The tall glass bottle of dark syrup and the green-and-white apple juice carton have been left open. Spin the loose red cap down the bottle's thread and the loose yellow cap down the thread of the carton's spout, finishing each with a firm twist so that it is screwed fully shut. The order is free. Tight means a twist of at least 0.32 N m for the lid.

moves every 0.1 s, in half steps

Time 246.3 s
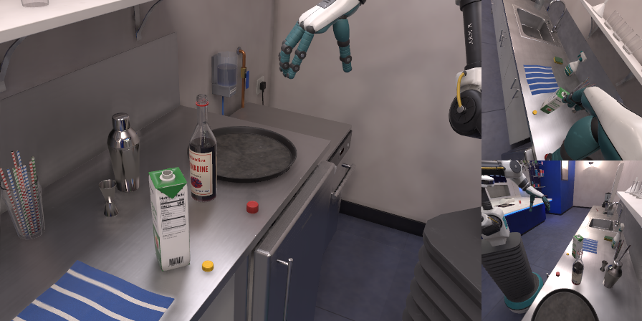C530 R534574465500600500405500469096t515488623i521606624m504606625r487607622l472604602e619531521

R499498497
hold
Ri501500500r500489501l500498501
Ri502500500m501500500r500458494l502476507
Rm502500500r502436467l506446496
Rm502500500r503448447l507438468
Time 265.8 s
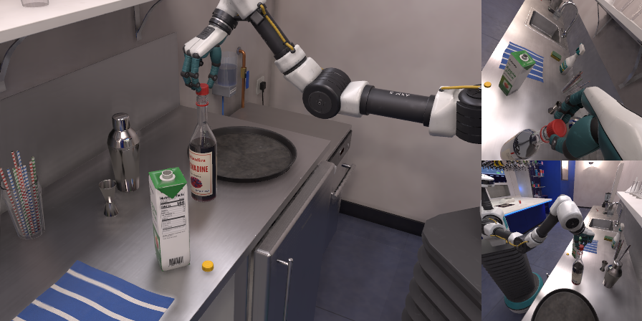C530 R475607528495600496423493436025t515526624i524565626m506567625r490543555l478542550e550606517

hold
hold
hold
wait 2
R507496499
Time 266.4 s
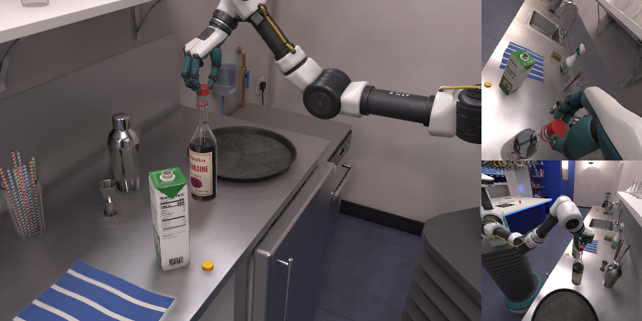C530 R475607528495600496423493436025t515526624i524565626m506567625r490543555l478542550e551606517

hold
hold
hold
R505498496
R503500495
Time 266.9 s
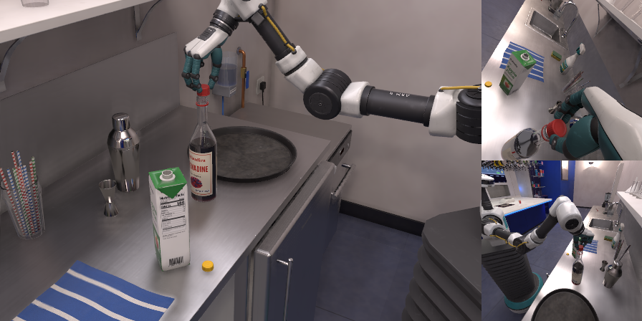C530 R475607528495600496423493436025t515526624i524565626m506567625r490543555l478542550e551607517

R502502497
R502502497
R504506498
R504512498
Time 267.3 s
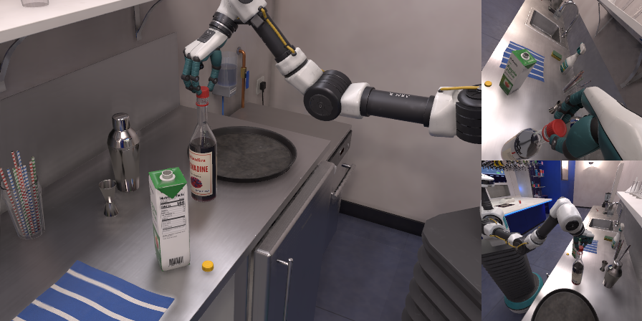C530 R475609528495600496423493436025t515526624i524565625m506567625r490543555l478542550e551608518

R505516499
R504516498
R503514499
hold
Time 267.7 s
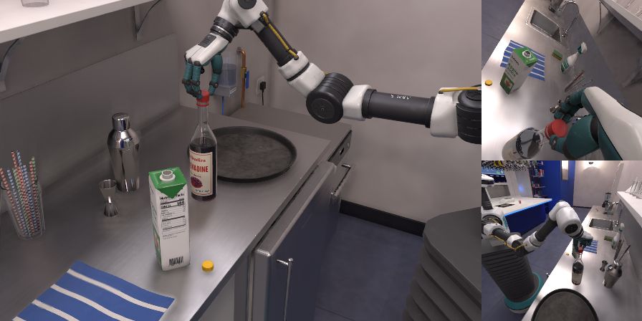C530 R475612528495600496423493436025t515526624i524565625m506566625r490543555l478542550e553610519

hold
hold
hold
R506494497
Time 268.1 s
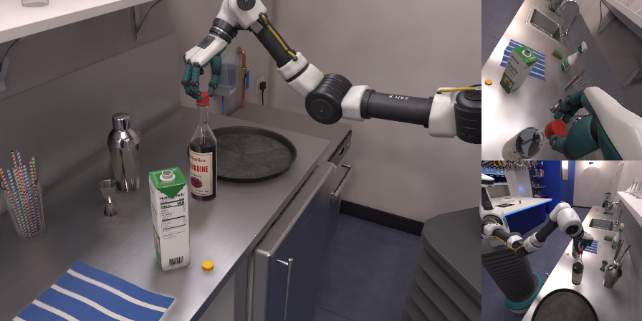C530 R475612528495600496423493436025t515526624i524565626m506567625r490543555l478542550e553610520

R504496498500504500500t503517495
R504496498500534500500
R504496498500570500500
R505496496502590501500
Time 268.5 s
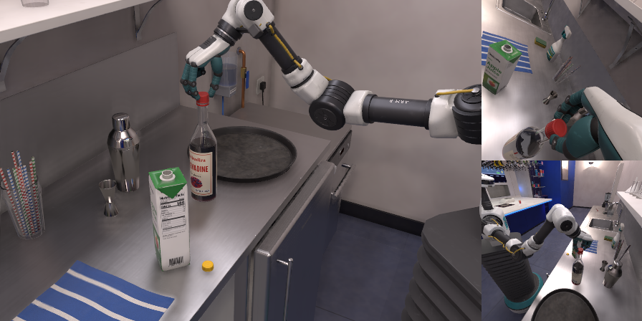C530 R475612528494600498407494463025t515526624i524565626m506567626r490543555l478542550e556616522

R505496496502596501500
R501496494499600502500
R501496494499600502500
R500496496500600500500
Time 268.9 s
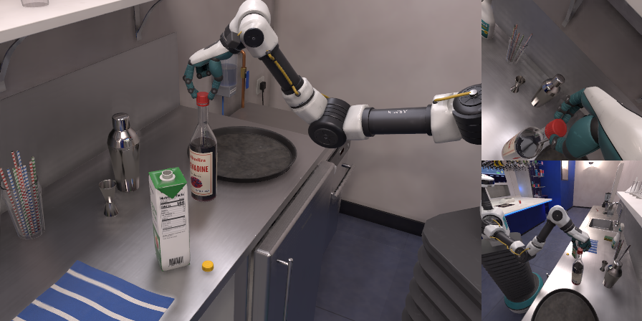C530 R475612528493600502405492532025t515526624i524565626m506567626r490543556l478542550e555625516

R502496497501596498500
R502496497499596497500
R504496498499598497500
R504496498501598498500
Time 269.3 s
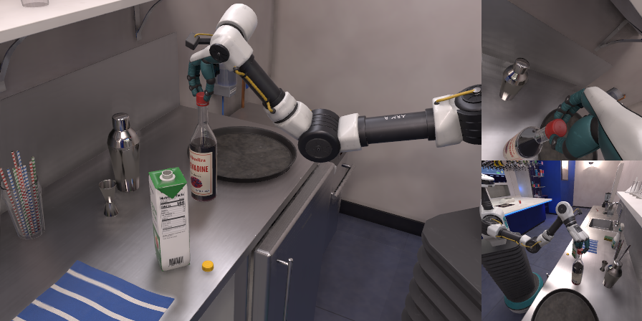C530 R474612528495600504447494585025t516526624i524565626m506567626r490543556l478542550e545624496

R502496497502598497500
R503496495502572497500
R503494495501534498500
hold
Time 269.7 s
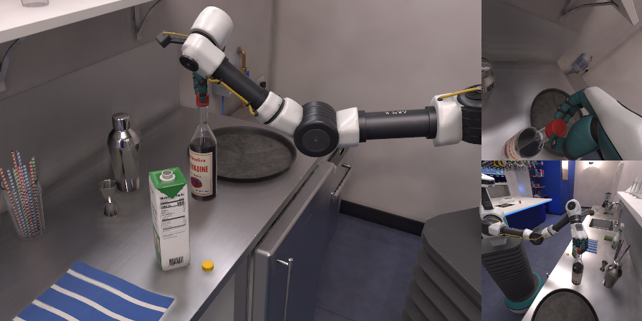C530 R474612528499600506485493599025t516526624i524565626m506567626r490543555l478542550e541614486

hold
hold
R505496496t501511497i499494498m500493497
Rt500503499i500498499m500498499
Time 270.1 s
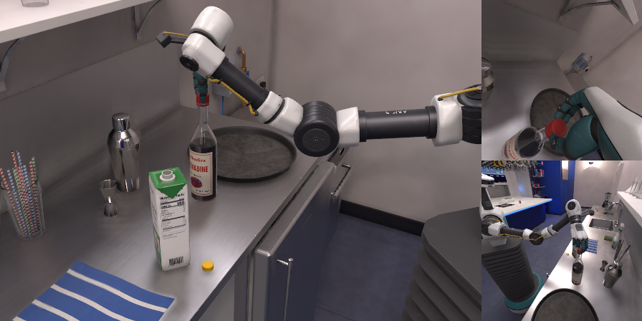C530 R474612528499600506485493599025t516526624i524565625m506567625r490543555l478542550e541614486

Rt500499500i500501500m500501500
Rt500497500i500504500m500504500
Rt500495500i500507500m500505500
Rt500494500i499508500m500506500r500499502l500499501
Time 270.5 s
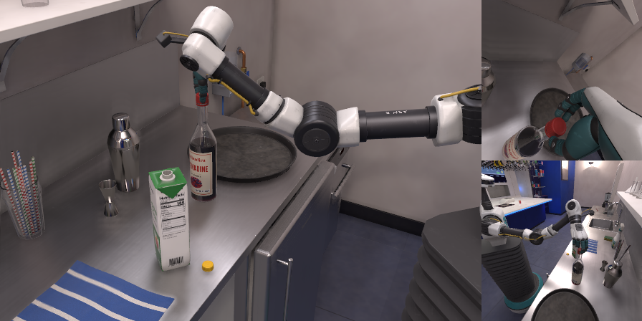C530 R474612528499600506485494599034t516522624i525571625m506572626r490543556l478542551e541614486

Rt500497500i499507500r500498506l501498505
Ri499502500m500501500r500498505l501497505
R503498499i500499500r500498507l501498506
Rl500500503
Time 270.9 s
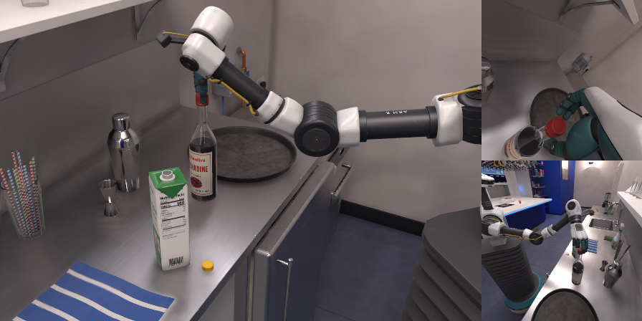C530 R474613528499600506485494599039t516520624i524574626m506574626r490540563l478539557e540614486

R503498499500492500500t499500500r500500504l500501503
R504498498500460500500r500500502l501500502
R505496499500428500500l501500501
R506496501502406501500r500500501l501500501
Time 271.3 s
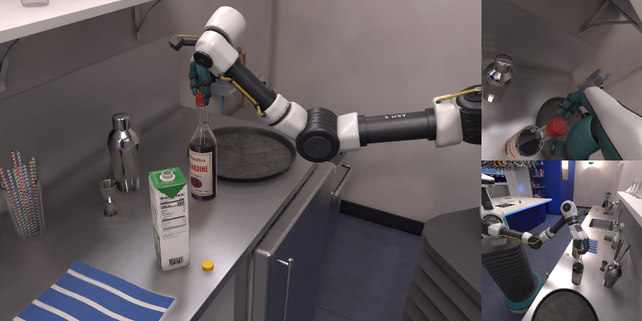C530 R474613528498600506461494592039t515520624i524574626m506574626r490540566l479539559e543620490

R506494501502400501500l500500501
R504496500500398500500
R504496498499398502500
R504496498499400502500
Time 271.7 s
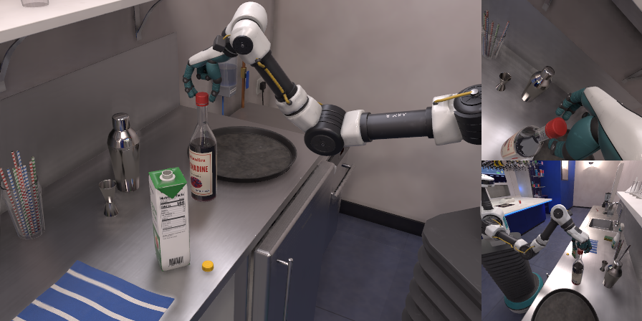C530 R474613528494600503407493536039t515520624i524574626m506574626r490540566l479539560e551626509

R504494498499400502500
R503494499497400501500
R503494499497398501500
R503494499497404501500
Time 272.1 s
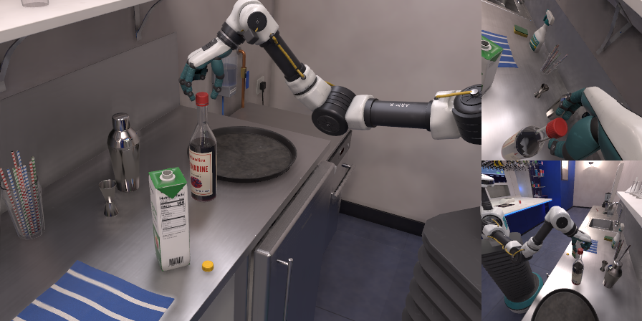C530 R475613528494600500403494476039t515520624i524574626m506574626r490540566l479539560e557620523

R502496501497412501500
R501496498497426501500
R502496497499454502500
hold
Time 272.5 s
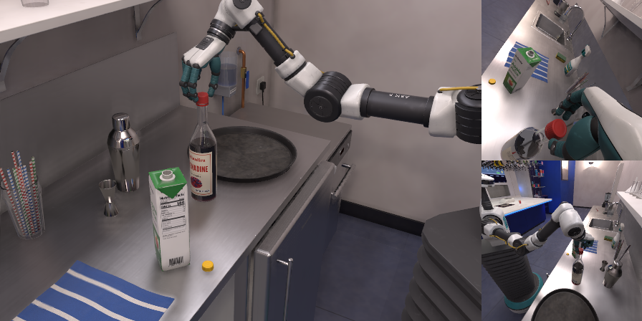C530 R474613528495600495428493431039t515520624i524574626m506574626r490540566l479539560e552609518

hold
hold
Rt500501500i500498500m500498500
R504496498t500504500i500494500m500494500
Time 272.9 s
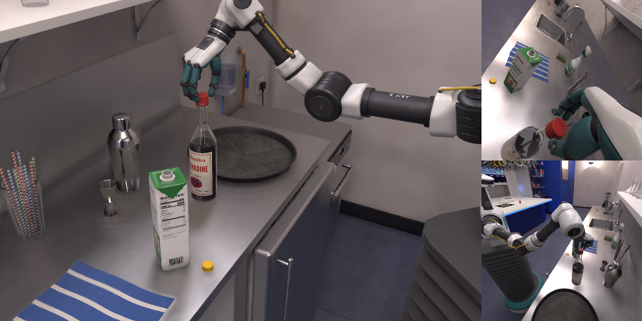C530 R474613529495600495428493431037t515520624i524573626m506573626r490540566l479539560e552608518

hold
R504494498t500504500i500494500m500494500
Rt500504500i500494500m500494500
R505494499500502500500i500494500m500494500
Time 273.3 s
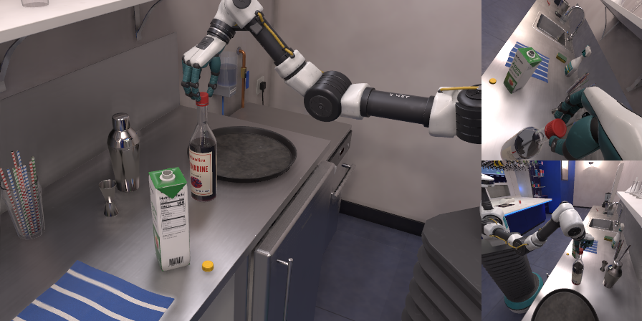C530 R474613528495600495428493431028t515524624i524567626m506567626r490540566l479539560e552608518

Rt500502500i500498500m500498499
R505496499t501509498i499496498m500496497r500500498l500500498
R505496499500504500500t502516496i499494497m500493496r500500497l501500497
R505496499500530500500t502518495i499492497m500492496
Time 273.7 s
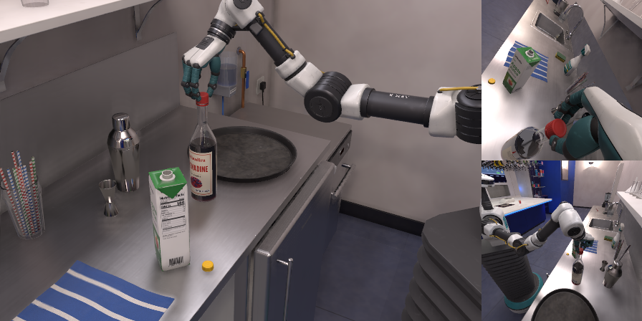C530 R474613529495600495425493434025t515525624i524565625m506566625r490540564l479539558e552609518

R505496499500560500500i499491498m500490497r500500497l501501497
R506496497500580500500r500500497
R506496497500592500500i498491498l500500498
R505496496500600500500r500500497l500500498
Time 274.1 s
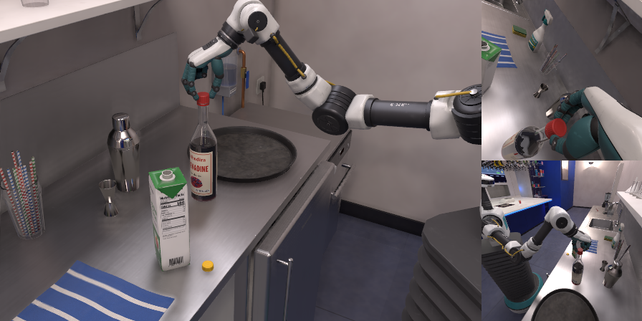C530 R475613529494600499403493477025t515526624i525565625m507566626r490540561l479540555e558620524

R503496495499600502500
R500496496500598500500r500501497l500501498
R502496497500598500500
R503496495499600497500r500501498l500501498
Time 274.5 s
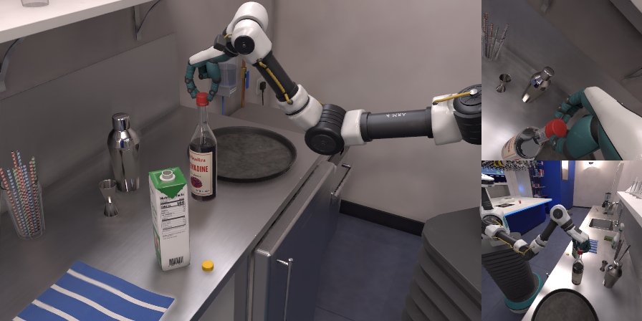C530 R474613529493600503415493552025t515526624i524565626m507566626r490541558l478541553e552626510

R505496496501600498500
R505496496501602498500
R505496496501600498500r500501499l500501499
R505496496502590497500
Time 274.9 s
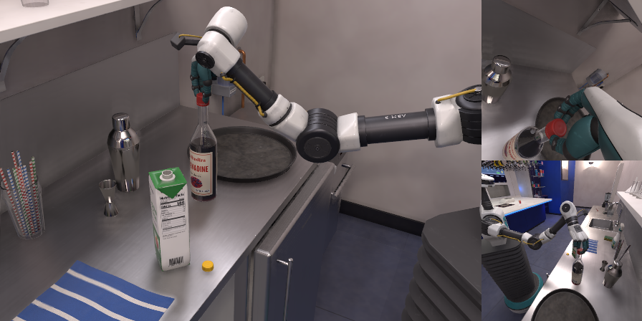C530 R474613529497600506470493595025t515525624i524565626m507566626r490542557l478542551e543621491

R505494496502556497500
Rr499501499
hold
R505494499500500500500
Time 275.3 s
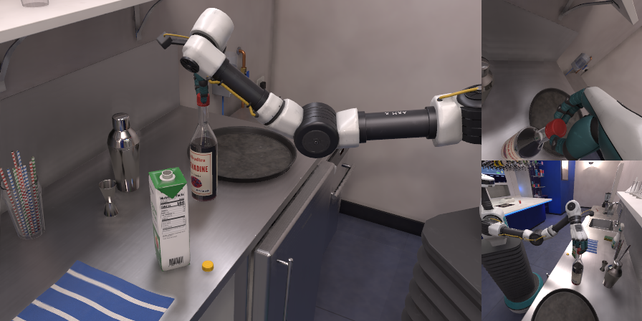C530 R475613529499600507485493599025t515525624i524565626m507566626r490543556l478542551e541615486

Rt502516496
Rt501508499i499496499m500496499
Rt500499500i500501500m500501500
R504492498t500498500i500503500m500502500
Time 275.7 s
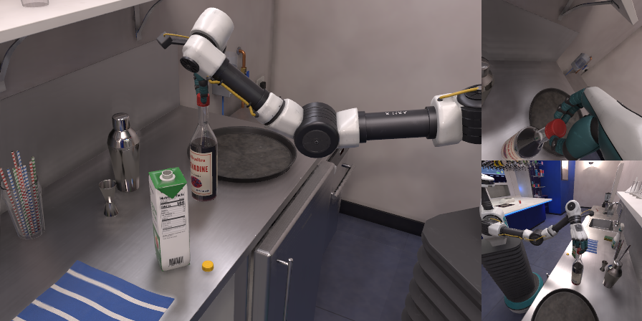C530 R475613528499600507485493599028t515524624i524566626m507567626r489543556l478542551e541615486

R504490498t500496500i500504500m500504500
R504482498502500501500t500489499i500513499m500513499r500499502l501499502
R504470498506498501500t500491500i499513499m500513499r500499504l500499502
R503454490512494502500t500495500i499510499m500509499r501497505l501498505
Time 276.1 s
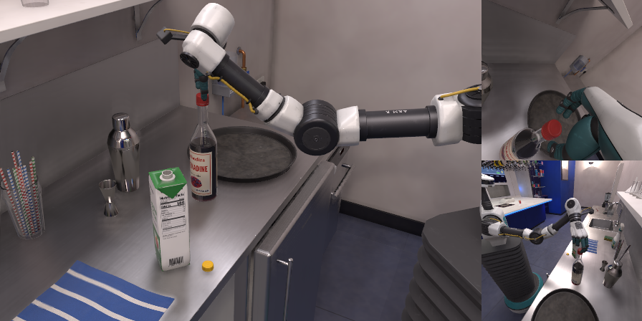C530 R475609528498600510485490598049t515515624i524579625m507580625r490541559l478541553e540613485

R503446479519490504500i500502500m500501499r500499506l501497504
R499458449525484505500m500498500r500500504l501498505
R498484411531480506500r500501503l500499504
R497522388527478506500i500499500r500500502
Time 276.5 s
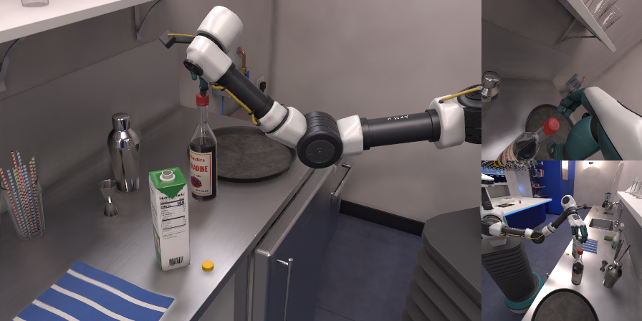C530 R474603517492596527474472592049t515515624i524579625m507579625r490541564l478539559e540617478

R500554383516482504500r500500502
R507578396504486500500
R513592408495492497500r500500501
R518600416489498496500
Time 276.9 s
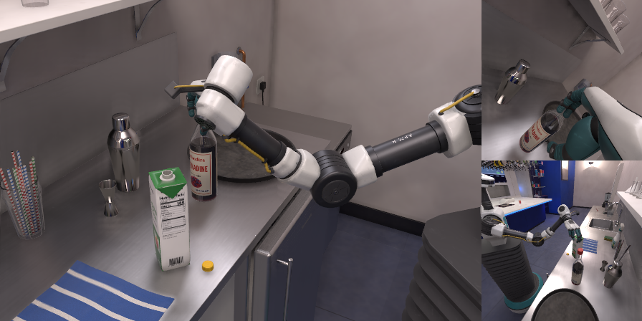C530 R475620496490595528467470589049t515515624i524579625m507578625r490541566l478539559e546633465

R522602418487502495500
R522602418484504496500
R523602416482504495500
R521602415481506494500
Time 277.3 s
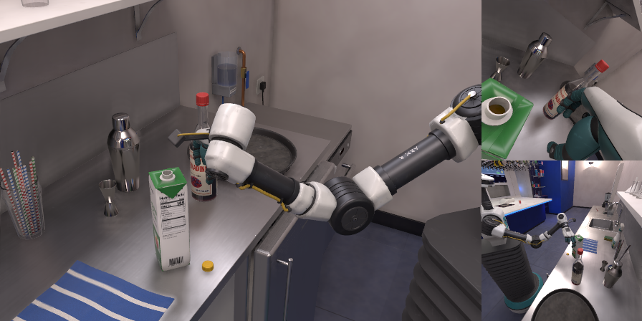C530 R480642479493598518468481593049t515515624i524579625m507578625r490540566l478539559e554645456

R520602417481508494500
R514600418481510494500
R507596419481510494500
R502578428484508496500
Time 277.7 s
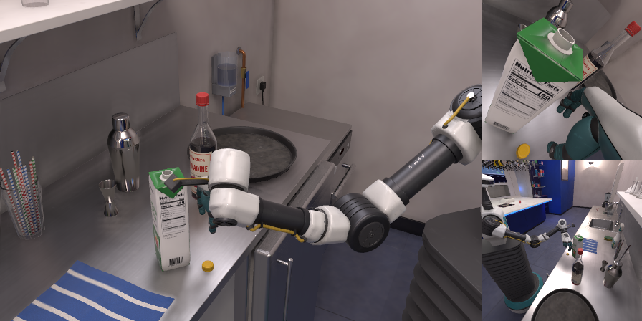C530 R482662462499600505474495596049t515515624i524579625m507578625r490540566l478539559e560649449

R500560440488506498500
R500532463491504500500
R502510485
hold
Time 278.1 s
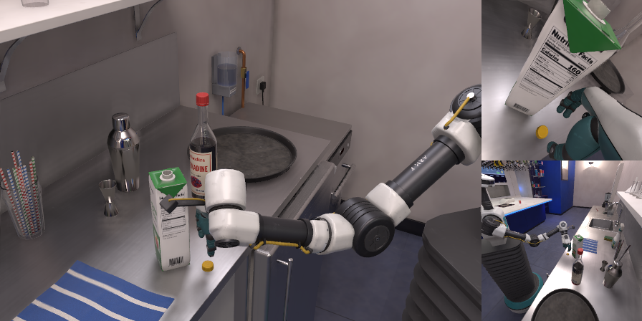C530 R482669455500600500476500597049t515515624i524579625m507578625r490540566l478539559e562649445

hold
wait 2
R501496498
hold
R500496500
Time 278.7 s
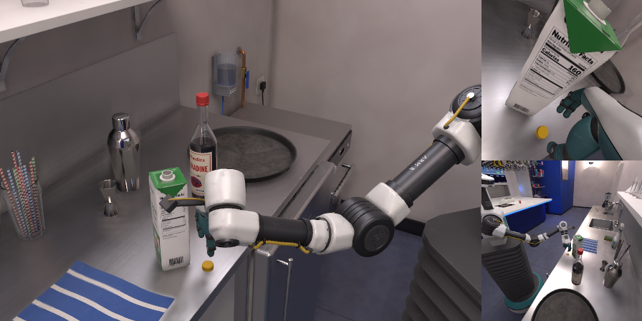C530 R482669455500600500476500597049t515515624i524579625m507578625r490540566l478539559e562649445

hold
hold
hold
R503528499
R502556501t501505500i499498500m500498500
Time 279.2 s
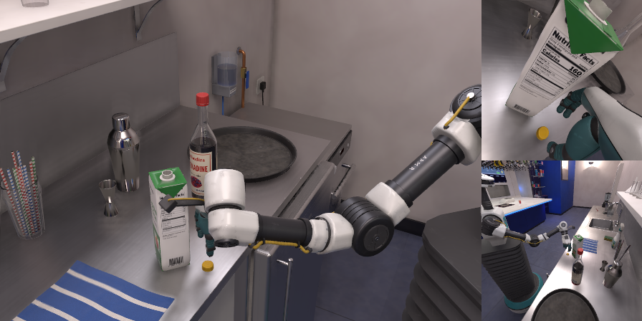C530 R481671456500600500476500597049t515515624i524579625m507578625r490540566l478539559e562650445

R502566501t500504500i500496500m500496500
R501552498500500500500t500505500i500497500m500497500
R504536498t500501500i500498500
R503522499t500506499i500498500m500497499
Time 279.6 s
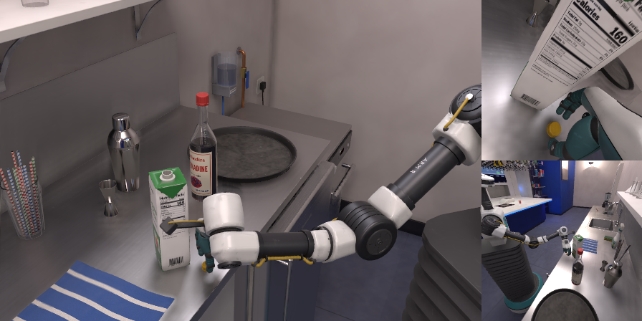C530 R481682456500600500476500597041t515520624i524576625m507575625r490540566l478539559e564653447

R503512499t500499500i500499500m499500500
hold
Rm500501501
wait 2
Rt500505500i500496500m500495500
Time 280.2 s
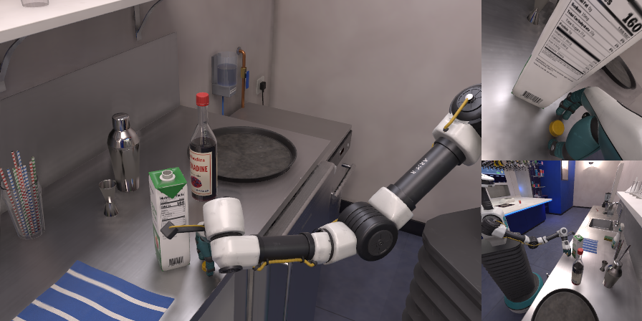C530 R481685456500600500476500597041t515519624i524575625m506575626r490540566l478539559e565653447

hold
Ri500496500m500494499
Rt500504500i500496500m500494500
Rt500503500i500496500m500495500
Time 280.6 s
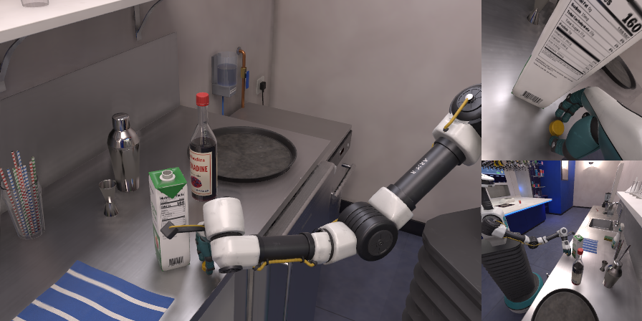C530 R481685456500600500476500597030t515524624i524570625m506568625r490540566l478539559e565653447

Rt500503500i500496500m500495500
Rt500504500i500496500m500495500
Rt500504500i500496500m500495500
Rt500499500i500496500m500500499
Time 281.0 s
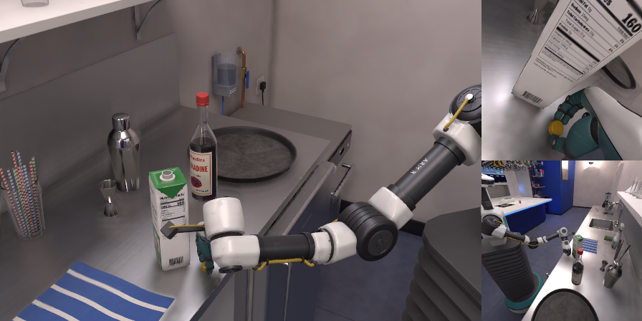C530 R481685456500600500476500597023t515527625i524565625m506564626r490540566l478539559e565653447

Ri500496500m500501499
Rt500503499i500501500m500498499
Rt501511498i499499499m500494499r500500499l501500499
Rt501516497i499496499m500492498r500500497l501500497
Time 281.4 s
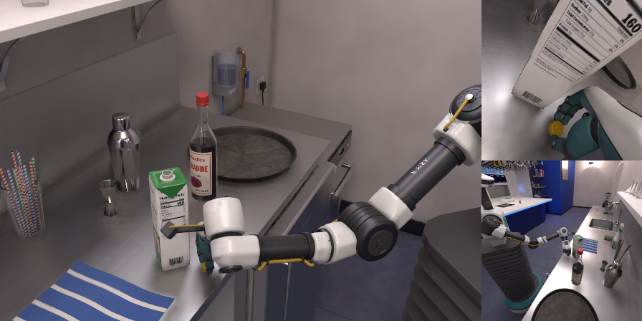C530 R481685456500600500476500597022t515527624i524564625m506563625r490540566l478539559e565653447

Rt501514497
Ri499494498r500500497
Rm499492497r500500497l501501497
R501496498i499494498
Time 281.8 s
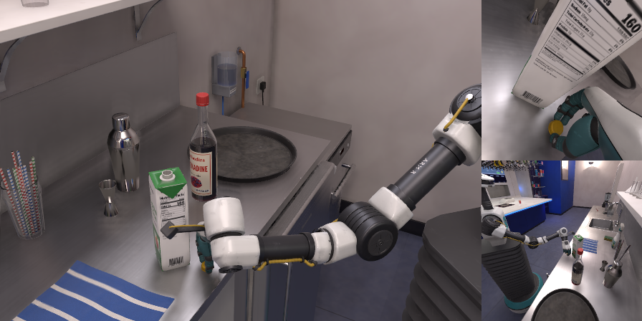C530 R481685456500600500476500597020t516528624i524564625m506563625r490540562l479539556e565653447

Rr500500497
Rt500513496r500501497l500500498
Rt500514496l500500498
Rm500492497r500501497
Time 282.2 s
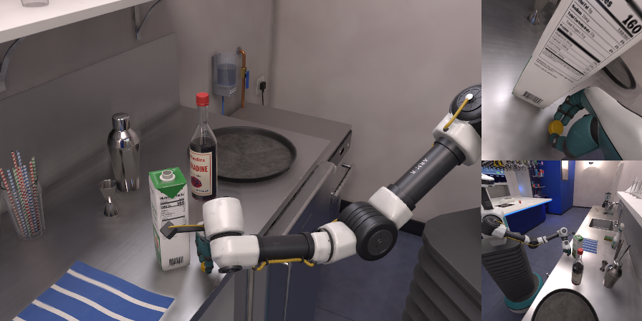C530 R481685456500600500476500597020t515528624i524564625m506563625r490541558l479540553e564653447

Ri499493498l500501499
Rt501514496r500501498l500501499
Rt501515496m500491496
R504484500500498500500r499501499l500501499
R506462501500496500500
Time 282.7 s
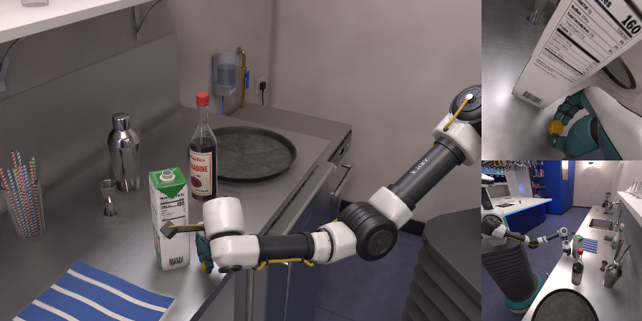C530 R481684456500600500476500597020t515528624i524564625m506562625r490542556l478541551e565653447

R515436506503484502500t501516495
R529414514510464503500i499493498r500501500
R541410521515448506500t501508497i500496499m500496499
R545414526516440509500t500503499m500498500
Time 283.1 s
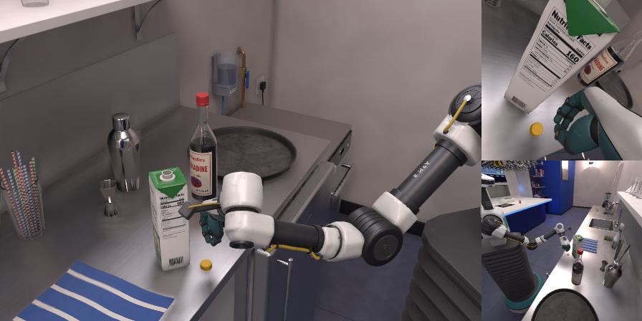C530 R485671458498600504460496591000t516543620i523557623m506554622r490543556l478542551e569658447

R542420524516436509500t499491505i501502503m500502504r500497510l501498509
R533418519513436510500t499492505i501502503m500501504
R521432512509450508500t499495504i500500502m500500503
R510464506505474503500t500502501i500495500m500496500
